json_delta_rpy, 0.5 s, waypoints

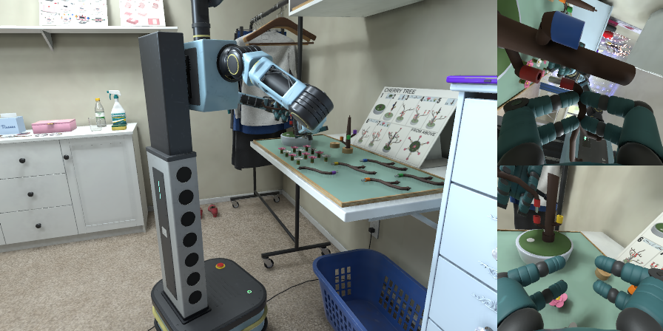R 480 -144 928, 81 54 -21, 58 -76 29, 33, tips 19 -24 109, 19 25 109, -19 25 109, -19 -25 109. L 477 9 995, -38 -93 0, 29 -12 95, 0, tips 19 8 107, 19 -9 107, -19 -9 107, -19 9 107. Base. Camera -526 -1061 1168, 56 78 -29, 80 -59 -3

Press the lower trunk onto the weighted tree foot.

{"right": {"position": {"x": -27.9, "y": -118.5, "z": -22.4}, "rotation": {"roll": -20.9, "pitch": 21.0, "yaw": 15.1}, "thumb": {"thumb_x": 0.0, "thumb_y": -0.7, "thumb_z": -0.6}, "index": {"index_x": 0.0, "index_y": 0.0, "index_z": 0.1}, "middle": {"middle_x": 0.0, "middle_y": 0.3, "middle_z": -0.1}, "ring": {"ring_x": 0.0, "ring_y": -0.5, "ring_z": -0.1}}, "left": {"position": {"x": 0.0, "y": -0.2, "z": 0.2}, "thumb": {"thumb_x": 0.0, "thumb_y": -8.8, "thumb_z": -5.3}, "index": {"index_x": 0.0, "index_y": 17.0, "index_z": -16.4}, "middle": {"middle_x": 0.0, "middle_y": 15.9, "middle_z": -14.3}, "ring": {"ring_x": 0.0, "ring_y": -17.0, "ring_z": -18.0}}, "base": {"forward": 0.0, "left": -0.1, "turn_left": 0.0}}
